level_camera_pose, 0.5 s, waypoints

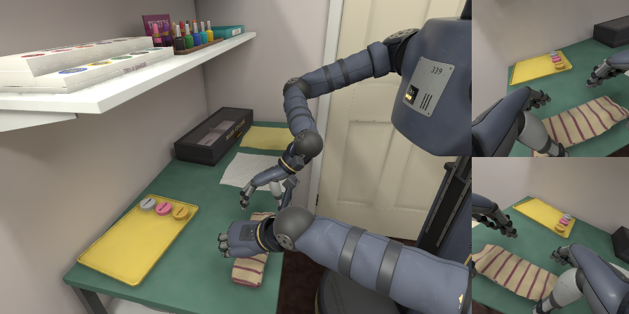R 48 486 539, -8 96 -26, -96 0 29, 93, tips 15 -7 125, 21 101 125, 4 101 125, -12 101 122, -28 101 104. L 6 486 421, 11 91 39, 96 1 -29, 93, tips 15 7 124, 21 -101 125, 4 -101 126, -12 -101 122, -27 -98 106. Base. Camera 1021, -3 50 87, 100 6 0
R512622385492596474404500529093t500500500i500500500m500500500r500500500l500500500 L502621355511591539596501471093t500500500i500500500m500500500r500500500l500500500 B500500500

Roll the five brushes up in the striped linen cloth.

R512624385491596474404499530084t500504500i500494500m500495500r500495500l500497502 L502623355508593535596502472084t500495500i500505500m500504500r500504500l499502501
